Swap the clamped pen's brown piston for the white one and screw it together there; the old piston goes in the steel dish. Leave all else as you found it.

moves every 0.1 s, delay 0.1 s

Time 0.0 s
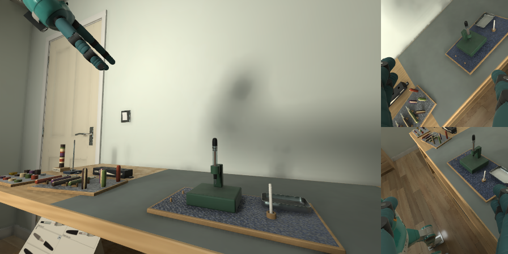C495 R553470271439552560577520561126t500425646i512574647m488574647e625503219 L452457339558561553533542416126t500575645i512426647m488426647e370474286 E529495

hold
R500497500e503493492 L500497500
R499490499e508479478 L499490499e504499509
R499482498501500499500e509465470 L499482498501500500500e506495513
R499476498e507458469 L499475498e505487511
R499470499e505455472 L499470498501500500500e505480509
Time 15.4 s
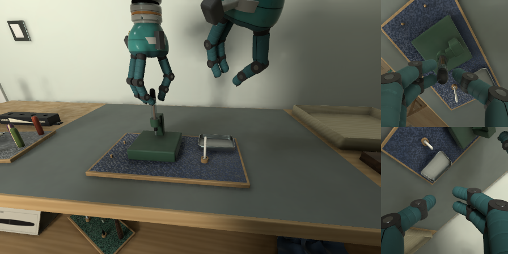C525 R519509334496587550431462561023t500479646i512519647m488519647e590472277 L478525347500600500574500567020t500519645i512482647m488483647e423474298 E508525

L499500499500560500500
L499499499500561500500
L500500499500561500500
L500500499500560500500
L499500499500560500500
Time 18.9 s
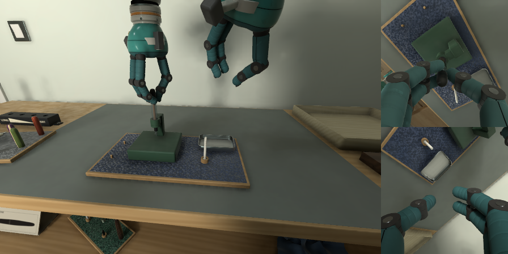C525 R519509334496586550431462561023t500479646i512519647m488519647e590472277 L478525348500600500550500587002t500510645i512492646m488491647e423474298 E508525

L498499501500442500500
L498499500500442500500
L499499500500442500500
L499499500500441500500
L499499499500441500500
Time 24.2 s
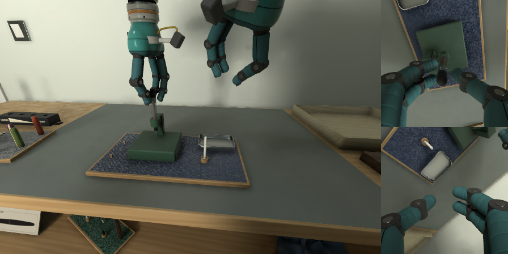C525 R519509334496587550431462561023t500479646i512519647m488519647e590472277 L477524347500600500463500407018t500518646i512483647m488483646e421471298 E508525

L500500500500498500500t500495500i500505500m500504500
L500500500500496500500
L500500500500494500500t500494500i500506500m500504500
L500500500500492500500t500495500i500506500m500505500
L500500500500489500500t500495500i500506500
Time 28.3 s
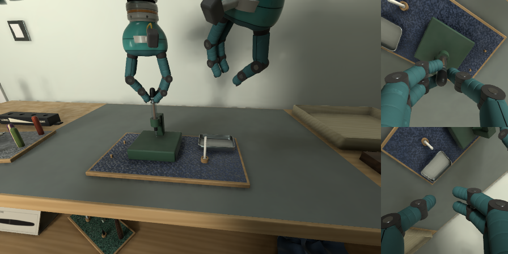C525 R519509334496587550431462561023t500479646i512519647m488519647e590472278 L477524347500600500406500465006t500512645i512489646m488489646e422479297 E508525

L499500501500532500500i500493500
L500500501500545500500t500502500i500497500
L501500501500554500500i500499500
L501500501500559501500
L501500501500561501500
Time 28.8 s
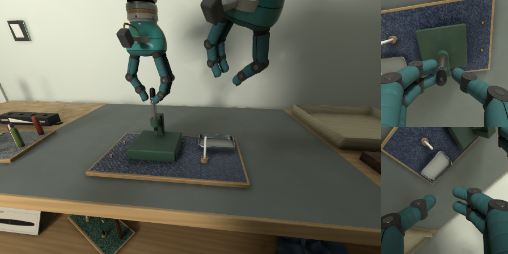C525 R519509334496587550431462561023t500479646i512519647m488519647e590472277 L477524348500600500408500538018t500518645i512482646m488483646e422477298 E508525

L501500501500561500500
L501500501500560500500
L501500501500560500500
L502499500500560500500e501500500
L502500500500560500500
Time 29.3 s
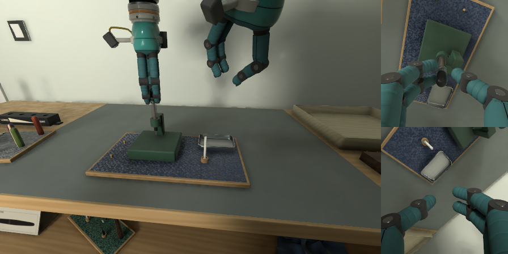C525 R519509334496587550431462561023t500479646i512519647m488519647e590472277 L477524348500600500494500600018t500518645i512482646m488483646e423475298 E508525

L502501499500561500500
L501500499501561500500
L501500499501560500500
L501499499500560500500
L501499498500561501500
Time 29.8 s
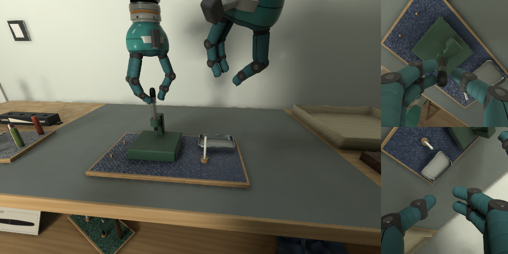C525 R519509334496586550431462561023t500479646i512519647m488519647e590472278 L478524348500600500587500549018t500518645i512482646m488483646e422474298 E508525

L500500498500561501500
L500500498500560500500
L499500499500560500500
L499500499500560500500
L499500499500560500500
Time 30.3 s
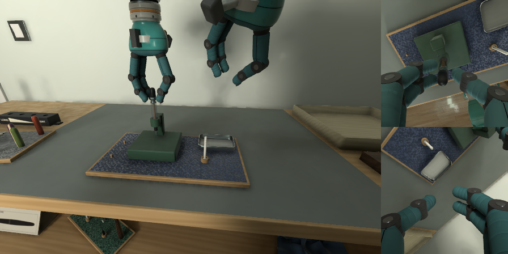C525 R519509334496586550431462561023t500479646i512519647m488519647e590472278 L478524347500600500576500434018t500518645i512482646m488483646e422472298 E508525

L499500499500561500500
L498500499500561500500
L498500500500558500500
L498500500500549500500
L499500500500537500500
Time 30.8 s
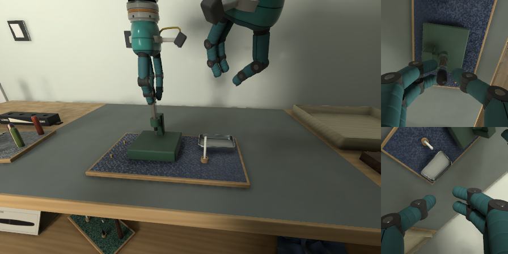C525 R519509334496586550431462561023t500479646i512519647m488519647e590472278 L477524347500600500488500401018t500518645i512482646m488483646e421471298 E508525

L500500500500521500500
hold
hold
hold
L500500500500498500500t500495500i500505500m500504500
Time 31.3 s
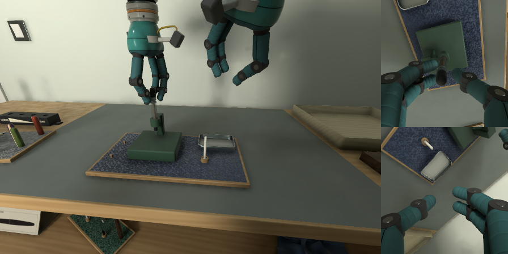C525 R519509334496586550431462561023t500479646i512519647m488519647e590472278 L477524347500600500463500407018t500518645i512482646m488483646e420471298 E508525

L500500500500496500500
L500500500500494500500i500505500m500504500
L500500500500493500500t500495500i500505500m500504500
L501500500500489500500i500505500m500504500
L501500500500483500500t500495500i500500499m500504500
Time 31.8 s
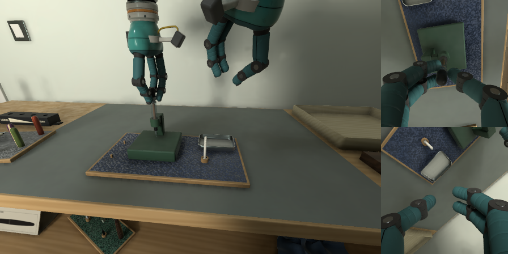C525 R519509334496586550431462561023t500479646i512519647m488519647e590472278 L477524347500600500472500404007t500512645i512488647m488488646e420471298 E508525

L501500500500473500500t500501500i500499499m500504500
L501500500500463500500t500498499i500503499m500501500
L501500501500454500500t500495498i500506499m500502499
L501500501500446500500t500492497i500507498m500503498
L501500501500443500500m500504498
